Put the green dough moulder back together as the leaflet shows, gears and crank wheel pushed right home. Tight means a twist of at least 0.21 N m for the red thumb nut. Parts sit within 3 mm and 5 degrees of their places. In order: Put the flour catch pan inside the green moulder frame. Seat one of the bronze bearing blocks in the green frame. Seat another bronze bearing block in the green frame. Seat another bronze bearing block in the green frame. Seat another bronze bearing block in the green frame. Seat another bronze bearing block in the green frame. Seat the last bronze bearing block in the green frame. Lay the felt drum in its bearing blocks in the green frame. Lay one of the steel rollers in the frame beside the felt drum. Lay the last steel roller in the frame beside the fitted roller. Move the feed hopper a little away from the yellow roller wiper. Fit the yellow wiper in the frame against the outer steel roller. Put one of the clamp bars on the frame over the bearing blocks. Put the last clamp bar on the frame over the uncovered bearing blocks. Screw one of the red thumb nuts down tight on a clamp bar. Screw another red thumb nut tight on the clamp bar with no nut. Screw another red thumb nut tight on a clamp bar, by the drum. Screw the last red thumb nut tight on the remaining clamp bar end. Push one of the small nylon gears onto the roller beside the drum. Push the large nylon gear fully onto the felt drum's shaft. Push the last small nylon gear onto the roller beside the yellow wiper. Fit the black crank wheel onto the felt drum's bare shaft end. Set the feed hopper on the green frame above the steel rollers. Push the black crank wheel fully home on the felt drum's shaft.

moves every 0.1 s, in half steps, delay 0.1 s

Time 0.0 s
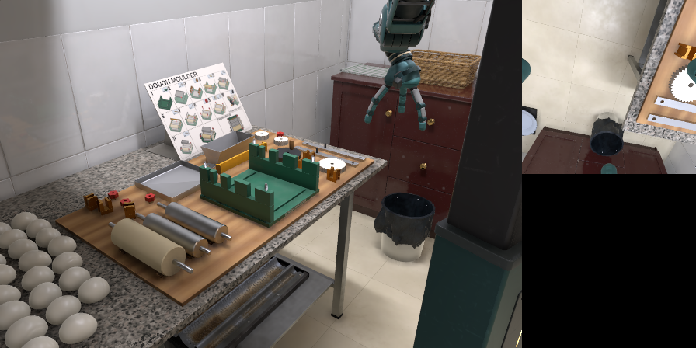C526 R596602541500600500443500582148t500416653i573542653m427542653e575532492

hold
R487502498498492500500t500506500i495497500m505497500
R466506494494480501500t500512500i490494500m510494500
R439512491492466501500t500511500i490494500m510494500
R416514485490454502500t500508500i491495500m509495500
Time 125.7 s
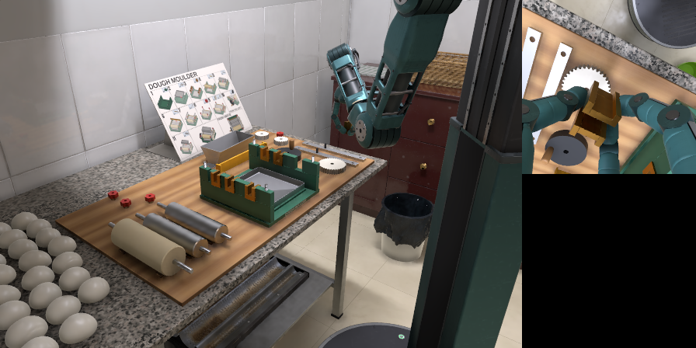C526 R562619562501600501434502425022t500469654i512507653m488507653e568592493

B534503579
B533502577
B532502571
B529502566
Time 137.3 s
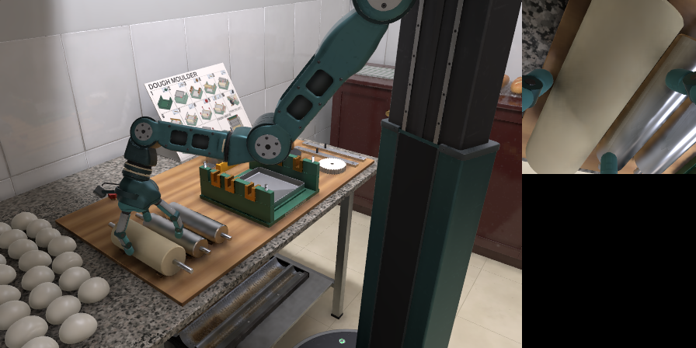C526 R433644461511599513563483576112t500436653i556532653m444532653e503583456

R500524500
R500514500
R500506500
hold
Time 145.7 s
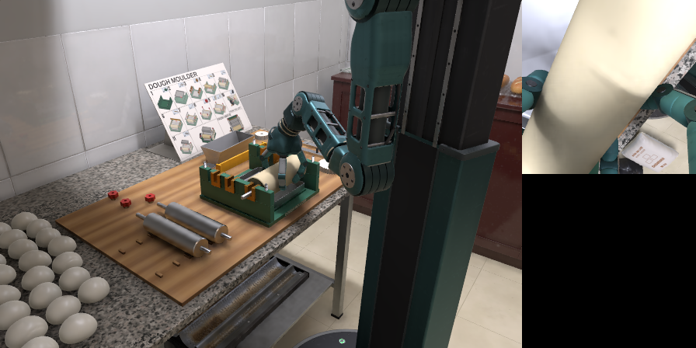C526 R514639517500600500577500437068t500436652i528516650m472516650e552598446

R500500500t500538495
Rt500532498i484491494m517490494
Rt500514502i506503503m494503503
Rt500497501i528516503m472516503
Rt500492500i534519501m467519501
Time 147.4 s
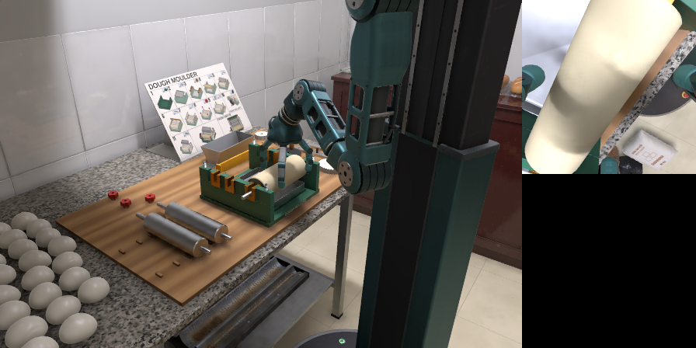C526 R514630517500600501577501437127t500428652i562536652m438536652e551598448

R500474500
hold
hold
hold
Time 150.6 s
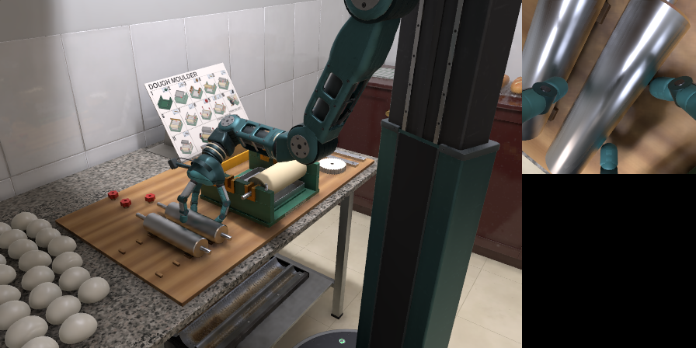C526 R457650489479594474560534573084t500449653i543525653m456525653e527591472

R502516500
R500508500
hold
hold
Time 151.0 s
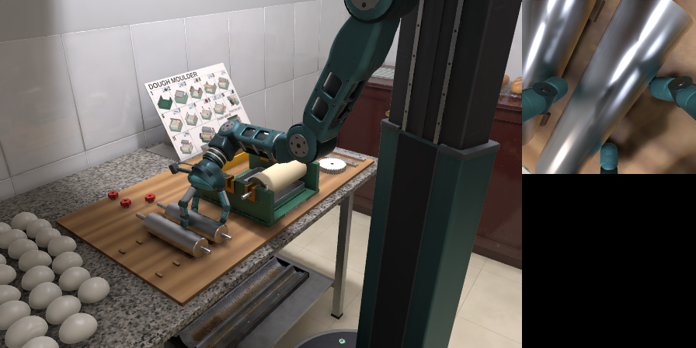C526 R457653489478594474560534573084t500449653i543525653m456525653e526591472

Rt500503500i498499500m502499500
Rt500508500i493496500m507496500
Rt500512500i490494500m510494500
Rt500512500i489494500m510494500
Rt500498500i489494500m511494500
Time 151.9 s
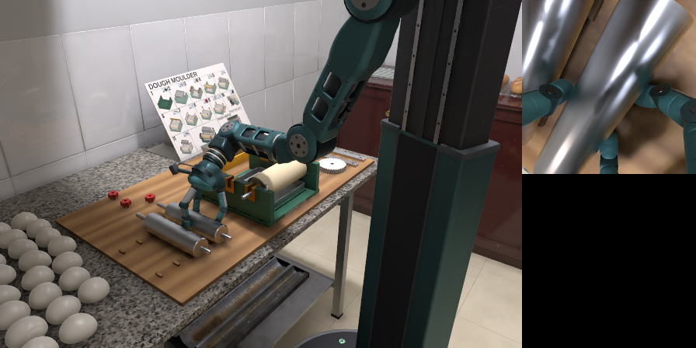C526 R457653490479594474560534572057t500455653i528516653m471516653e526591472

R500484500i471483482m529483483
R500468500i473485484
R503448504500504498500i475486485m522487487
R508428509501508494500i477487487m522487488
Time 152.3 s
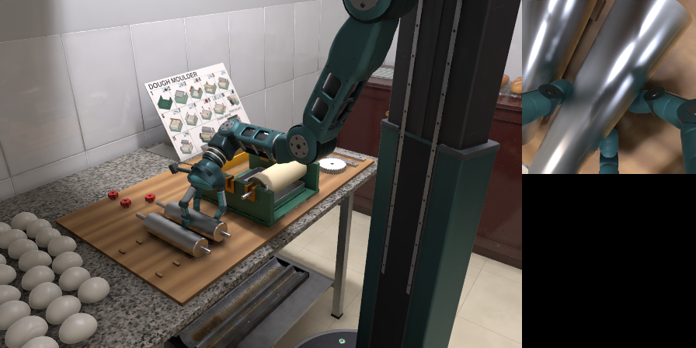C526 R457650489479594474560533572047t500454653i521512649m479512648e527591471

R516414517504514489500
R525412524507520482500
R533410526508528476500
R539410531509536472500
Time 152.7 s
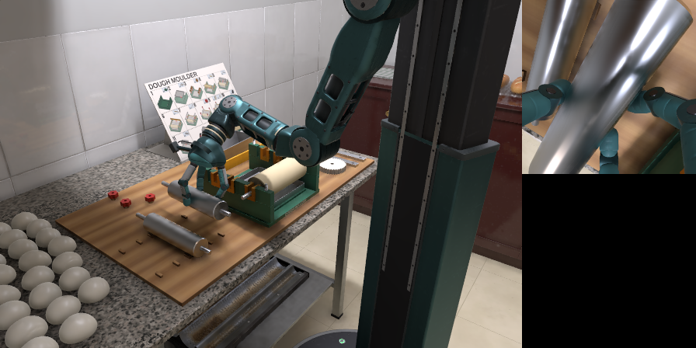C526 R460636493485597479570525567047t500454653i521512649m479512649e528592470

R543416535511542470500
R546426538510544468500
R546444540508548466500
R545462546505552464500
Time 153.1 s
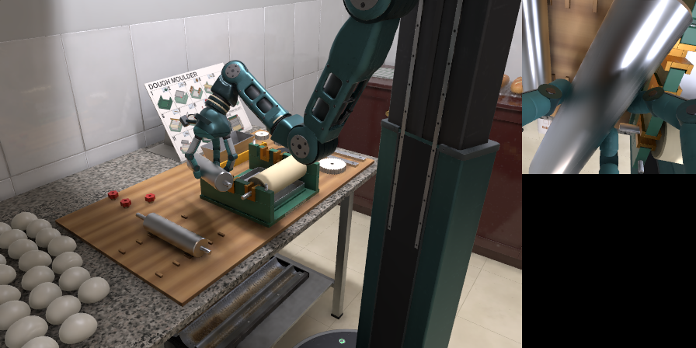C526 R471618501505599489591500541046t500454653i521512649m479512649e526590474

R542482551503552463500
R539494556503552463500
R537502558503552463500
R537506558503550461500
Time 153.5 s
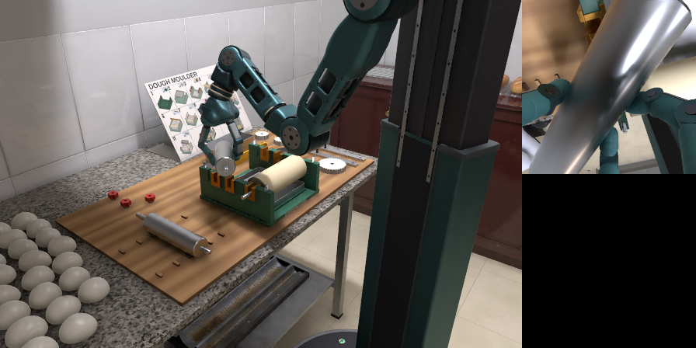C526 R479616510525596485597476508045t500453653i520512649m480512649e522587478

R540508560503550461500
R541510557503550461500
R543512555501548463500
R544514551500544465500
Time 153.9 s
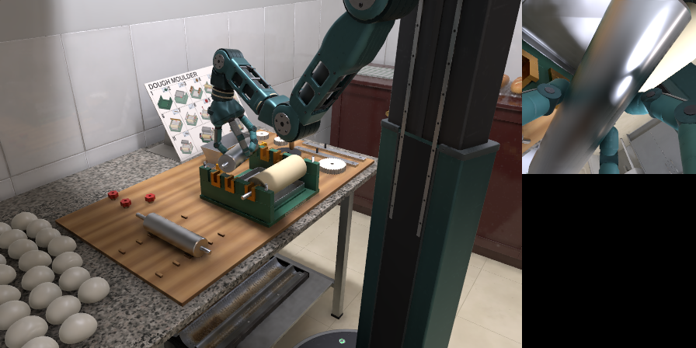C526 R489619523546584471579446470044t500453653i519511649m481511649e517580488

R538512540499536474500
R530510529501528482500
R517504515502514489500
Ri481488488m518488488
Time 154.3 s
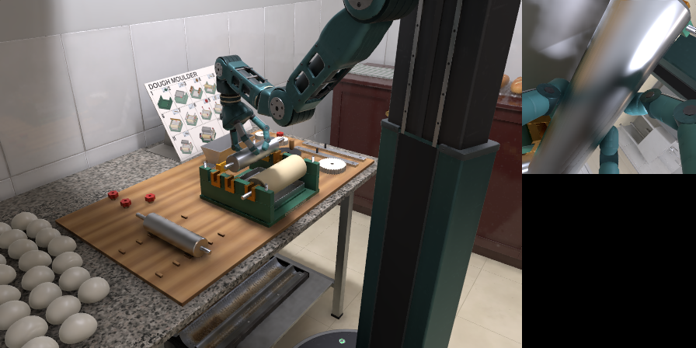C526 R497622531552574457558433453043t500453653i518511648m481511648e517576495

Ri482488488m518488488
Ri482488488m518488488
Ri480489487m519489488
hold
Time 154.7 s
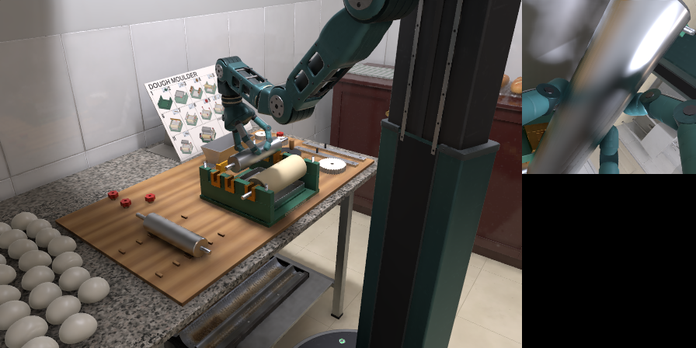C526 R497622531552574457557433453043t500452653i518510648m482511648e516576494

hold
R502496498
R503496495
R505498495
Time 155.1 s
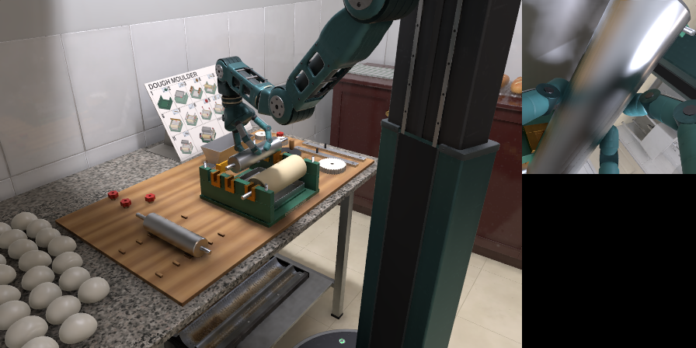C526 R497622531552574458557433453042t500452653i518510648m482510648e517576494

R505498495
R506500497
R502502500
R500506500
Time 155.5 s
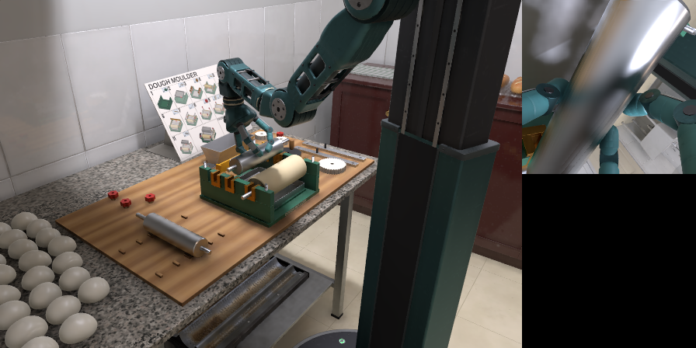C526 R499623530552574458557433453042t500452653i518510648m482510648e517577493

R500506500
R500506498
R500506500
R500506500
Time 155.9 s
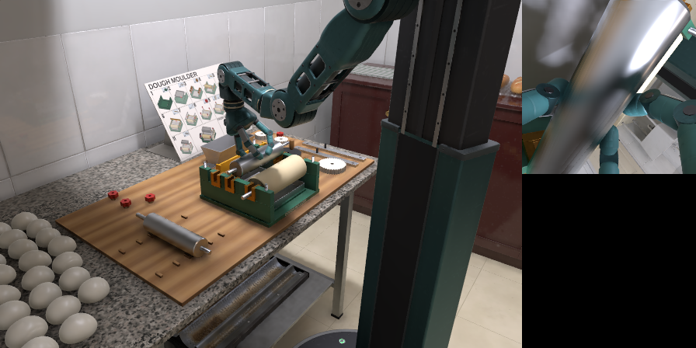C526 R499625530552574458557433453042t500452653i518510648m482510648e518577493

R500504500
R500504500
R500506500
R500506500
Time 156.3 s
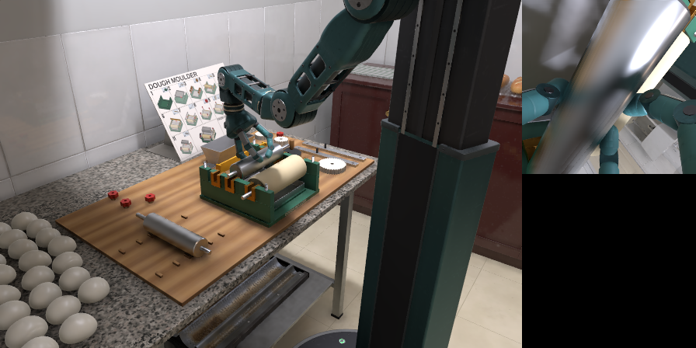C526 R499628530552574458557433453042t500452653i518510648m482510648e518578493

R500506500
R500504500
R500506500
R500506498
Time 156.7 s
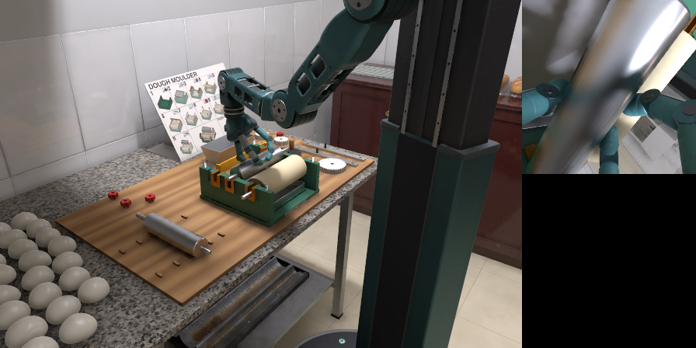C526 R499630530552574458557433453042t500452653i518510648m482510648e518578493

R500506498
R498504500
R498504500
R500504500
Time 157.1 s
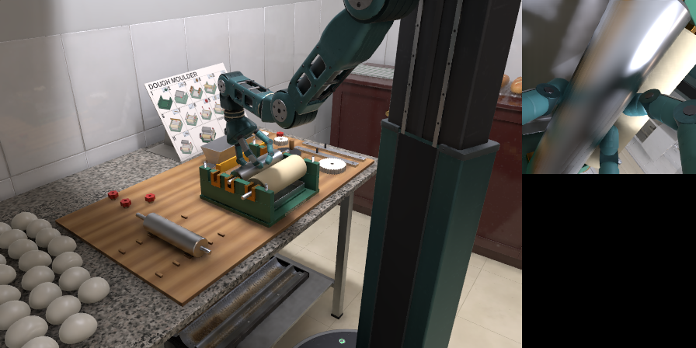C526 R498632530552574458557433453042t500452653i518510648m482510647e518578493

R500506500
R500506500
R500504500
R500502500
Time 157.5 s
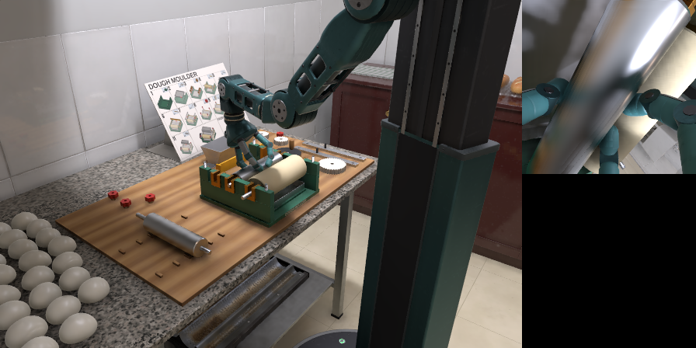C526 R499635530552574458557433453042t500452653i518510647m482510647e518578493

hold
hold
R500496500
hold
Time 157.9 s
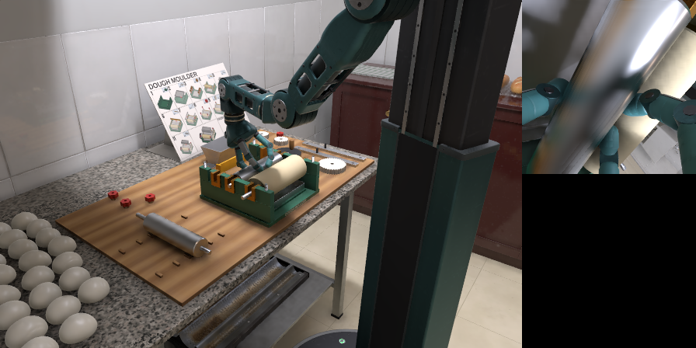C526 R499635530552574458557433453042t500452653i518510647m482510647e518578493

hold
hold
R500494500
hold
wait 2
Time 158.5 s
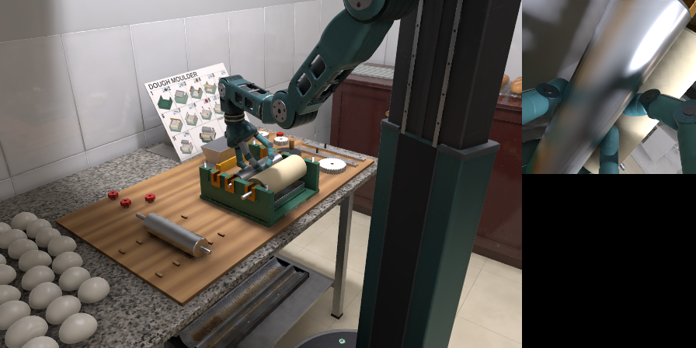C526 R499635530552574458557433453042t500452653i518510647m482510647e518578492

Rt500537488i481489489
R500500500t500534490i486492492m513492492
Rt500517496i504502501m496502501
Rt500499500i524514505m476514505
Rt500493500i529517505m471517505
R502498498t500492500i528516502m472516502
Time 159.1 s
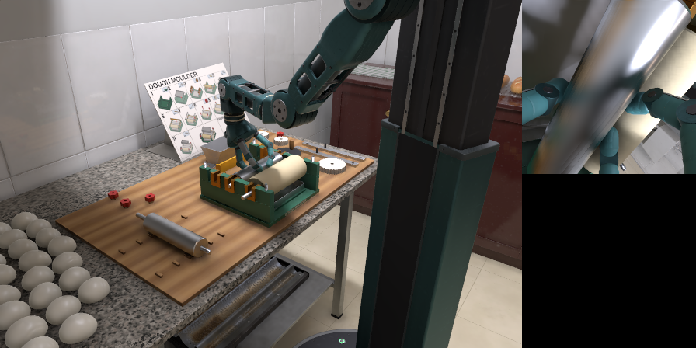C526 R498635530552574458558433453053t500452652i524514650m475514650e518578493

Ri515509500m485509500
Rt500498500i508505500m491505500
Ri502501500m495503500
R498500500t500501500
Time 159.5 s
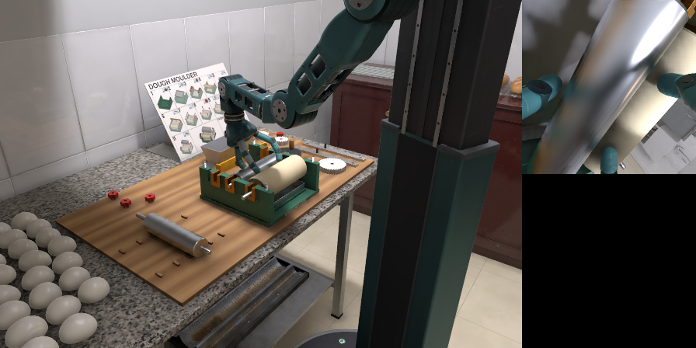C526 R498634530552574458558433453096t500444653i550529652m451528652e518578493

R493494505m498501500
R484482513i499499500m501499500
R479470518i498499500m504498500
R479470518
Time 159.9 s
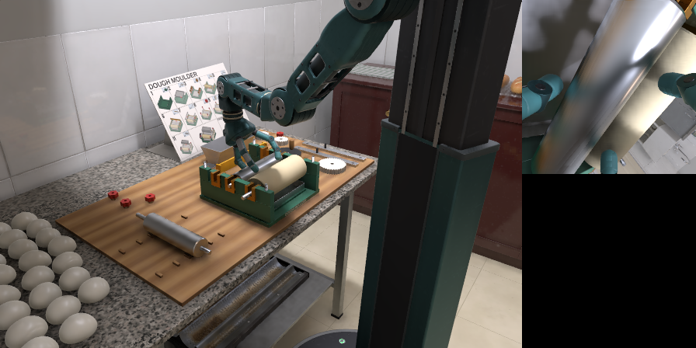C526 R497633531552574458557433453098t500445653i550529652m448530652e516576494

R482474514
R489484508
hold
R500498500
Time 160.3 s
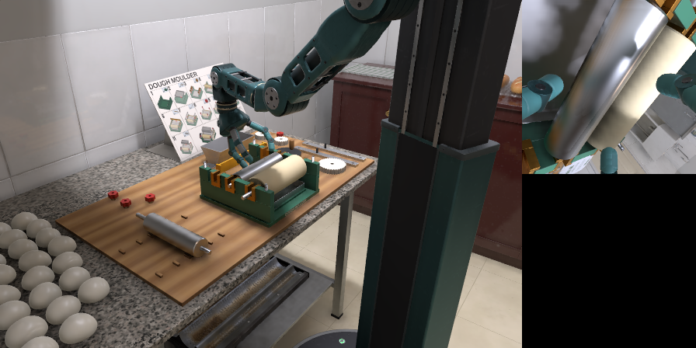C526 R493627534552574458558433453095t500445653i549528652m451528652e513571498

hold
hold
R491494494498494502500t500504500i496497500m505497500
R479484484496486509500
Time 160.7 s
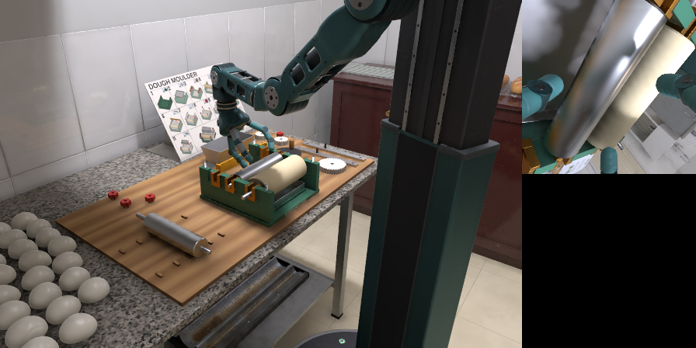C526 R493627534552574458558433453094t500445653i548528652m452528652e513571497

R461472469495474515500t500500499i499499500m501499500
R449462455494462522500t500508499i490494499m510494499
R440464442493454526500t500502500i498499500m501499500
R437472435493450528500t500507500i492495499m508495499
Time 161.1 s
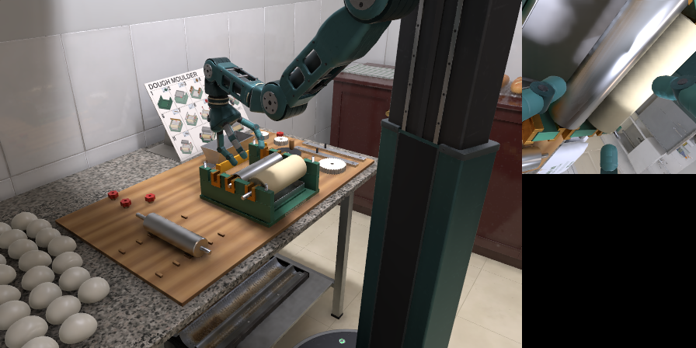C526 R486622528551579465572439467084t500449652i544525652m457525652e512574493

R438486430493448528500t500497501i503502501m497502501
R439502426493446528500
R439514424495446527500
R443524423495446527500t500499500i502501500m498501500
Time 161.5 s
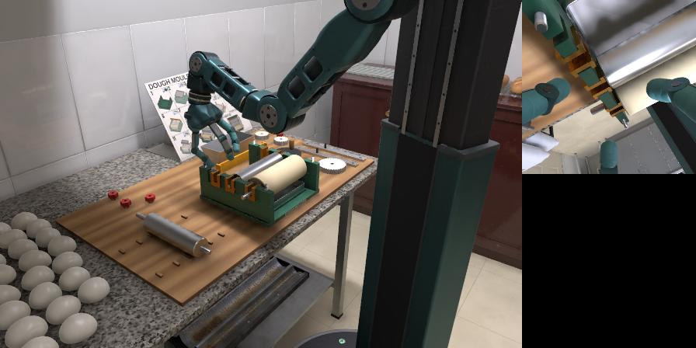C526 R472619514544587481589455502080t500451653i542524653m458524653e510578484

R445530423497448529500
R449534424497450529500
R451536424495450529500
R453540423495452529500
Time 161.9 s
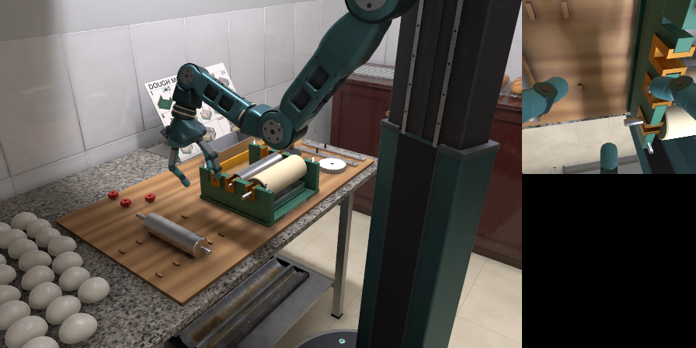C526 R458626496528596495587476542084t500450653i544525653m457525653e512585472

R455540425498454531500
R458540429498456531500
R464534440499462527500
R473526452498470521500
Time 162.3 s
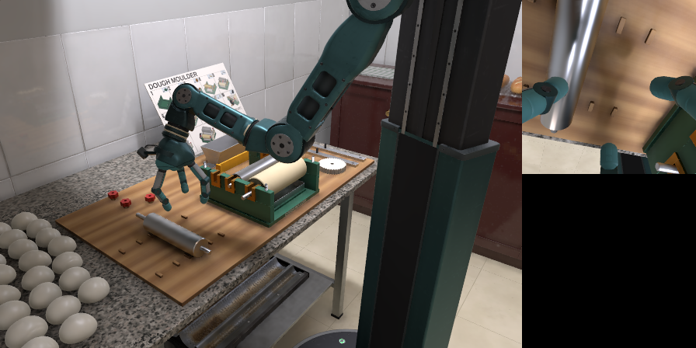C526 R448634481508600500571494570084t500450653i544525653m457525653e515588465

R484516470498482513500
R493508487
hold
hold
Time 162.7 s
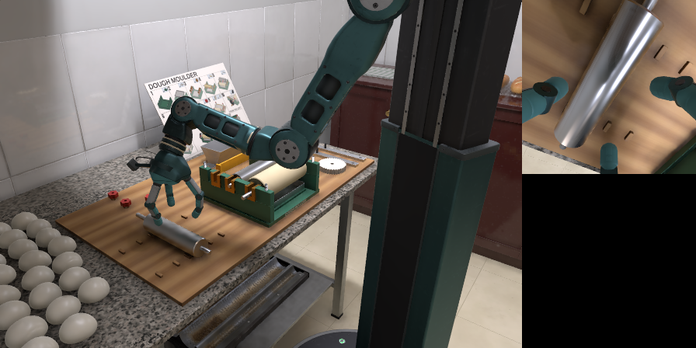C526 R445637475500600500563500577084t500450653i544525653m457525653e516589463

hold
R502502502
R500510502e502512500
R500516500e500518500
R500512500e500514500
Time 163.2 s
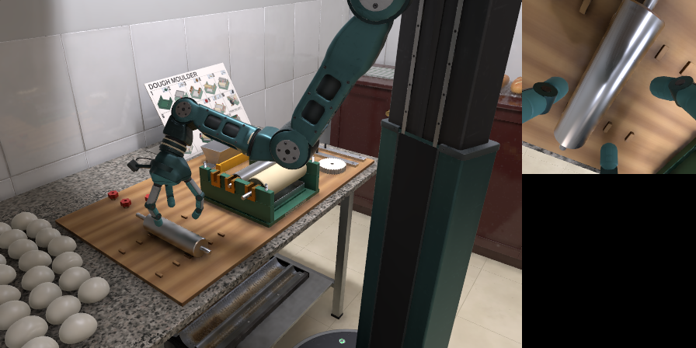C526 R445638476500600500563500577084t500450653i544525653m457525653e516590463

hold
hold
R502508500
R502520500
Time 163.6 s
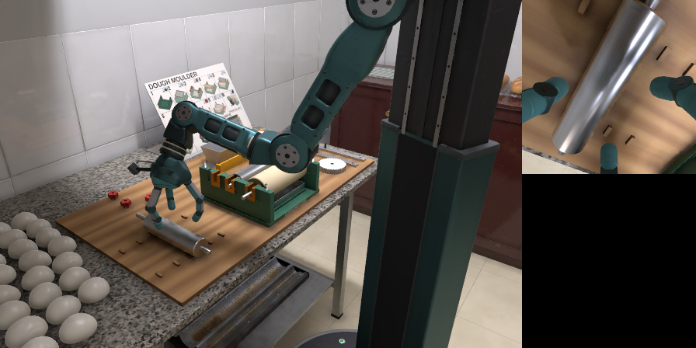C526 R445640476500600500563500577084t500450653i544525653m457525653e516592463

R502532500
R502536500
R502536500500500502500
R502532500
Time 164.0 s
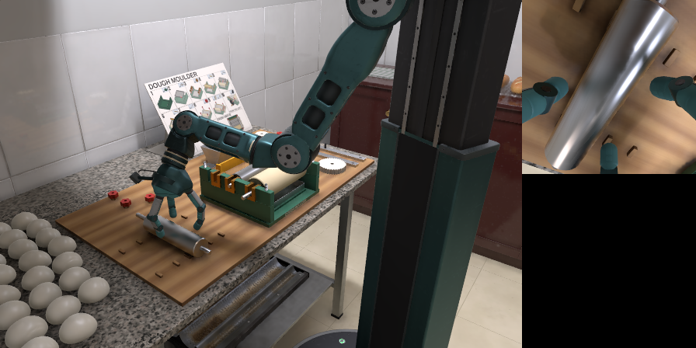C526 R445648475500600500563500577084t500450653i544525653m457525653e517592463

R502524500
R500516500
R500508500
hold
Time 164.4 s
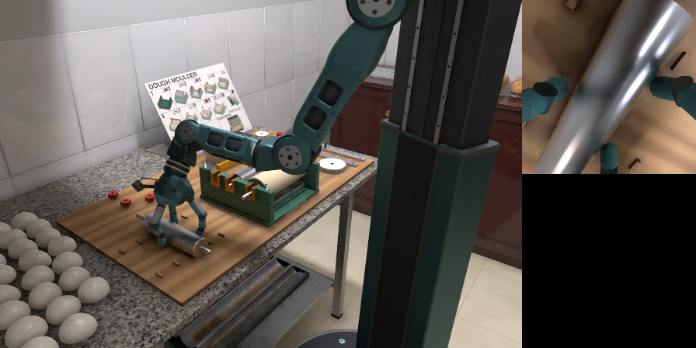C526 R445652475499600500563500577084t500450653i544525653m457525653e517592463

R500500500
hold
Rt500503500i498499500m502499500
Rt500509500i493496500m507496500
Rt500512500i490494500m510494500
Rt500512500i489494500m511494500
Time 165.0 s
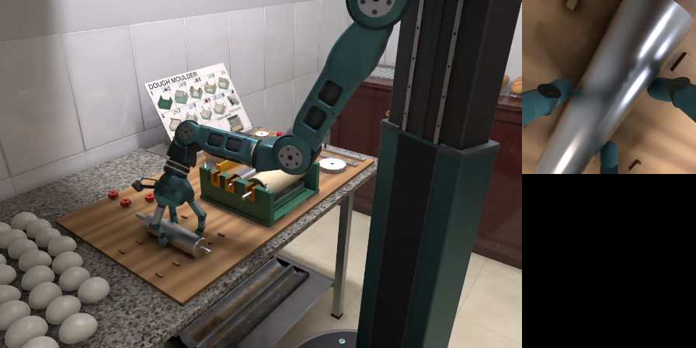C526 R445652475499600500563500577074t500456653i540523653m461523653e517592463

Rt500499500i489494500m511494500
Rt500502499
Rt500515496i486492495m513492495
Rt500528492i476486488m524486488
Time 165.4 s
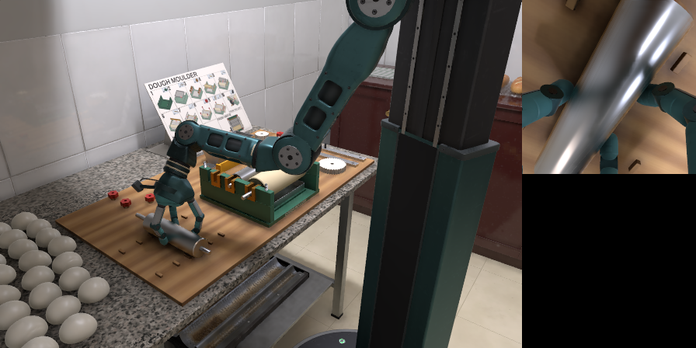C526 R445652476500600500563500577058t500456653i530517653m470517653e517592463

R500496498t500536487i467481480m533481480
R500484498i470483483m530483483
R498470498
R497452507500502500500i477487486m522487487
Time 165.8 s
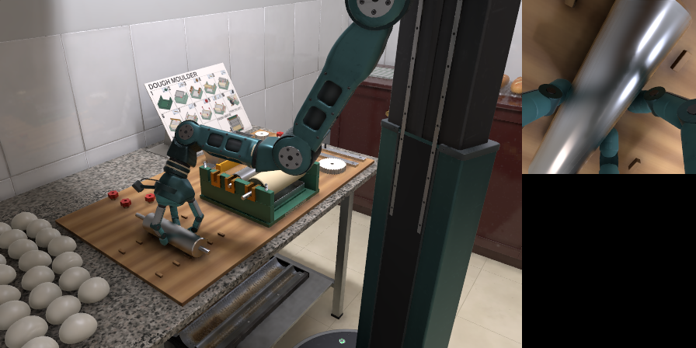C526 R446650475500600500563500577046t500453653i521512649m480512648e518592463

R501436518501508496500i478487487
R505432538502516491500
R510436555503524485500
R513440571505534481500
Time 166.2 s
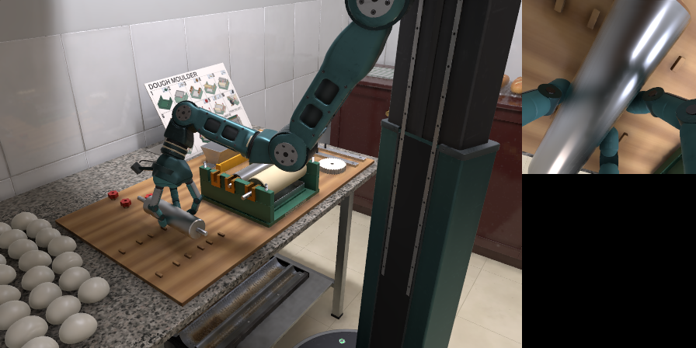C526 R446640481505600502569495572046t500453653i521512649m480512648e516591464

R516442583506540480500
R518444586508540478500
R522444583508542478500
R526444583508544478500
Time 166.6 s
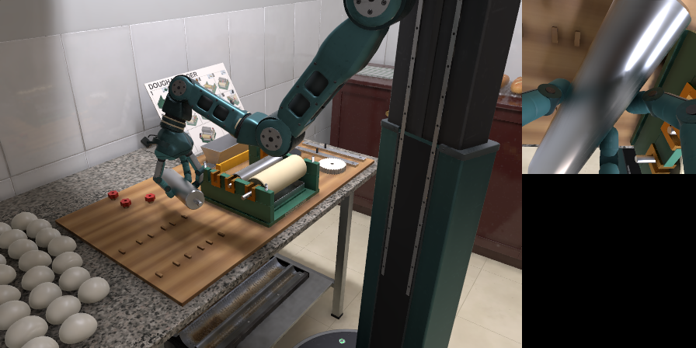C526 R450628498522597503585479549046t500453653i520512649m480512648e509586472

R532446582508546478500
R540448580506550477500
R547454577505552475500
R555464573505554473500
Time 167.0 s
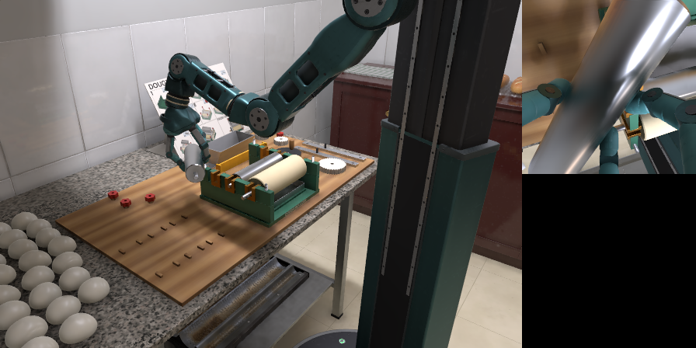C526 R458618515539592496591462515045t500453653i520511649m480511648e504578482

R560474568503554473500
R565488565503556473500
R566502561503556475500
R568516556502552477500
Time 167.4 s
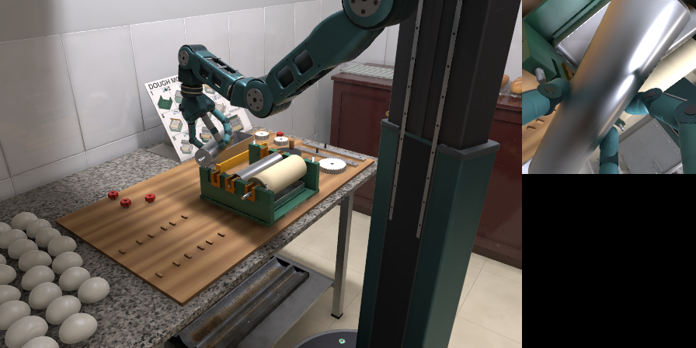C526 R472615529552582478580444478044t500453653i519511648m481511648e503571492

R567524550500548480500
R556526538499540486500
R542522527499528492500
R521510512500514498500
